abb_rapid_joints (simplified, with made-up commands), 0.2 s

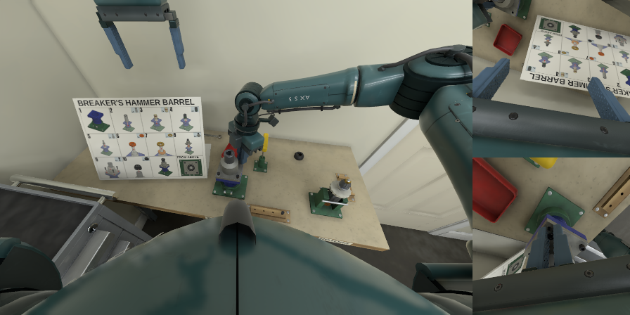R joints 97 17 -109 91 -79 70 126, 447 -17 134, -5 7 -100, -82 -58 0, 8. L joints 130 30 -113 77 -57 97 -138, 499 184 407, 0 0 -100, 0 100 0, 110. Torso joints 401. Base. Head 0 50. Camera 106 0 544, 64 0 -77, 0 -100 0
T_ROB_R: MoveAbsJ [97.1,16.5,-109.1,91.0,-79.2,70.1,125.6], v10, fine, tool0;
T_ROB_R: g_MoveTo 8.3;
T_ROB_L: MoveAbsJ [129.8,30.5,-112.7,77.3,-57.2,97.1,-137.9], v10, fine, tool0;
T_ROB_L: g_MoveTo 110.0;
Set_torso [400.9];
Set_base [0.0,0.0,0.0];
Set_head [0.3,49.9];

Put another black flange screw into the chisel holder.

T_ROB_R: MoveAbsJ [96.9,16.1,-109.1,90.8,-79.0,70.2,125.8], v20, fine, tool0;
T_ROB_R: g_MoveTo 0.2;
Set_base [-0.1,0.0,0.0];
Set_head [0.2,49.8];
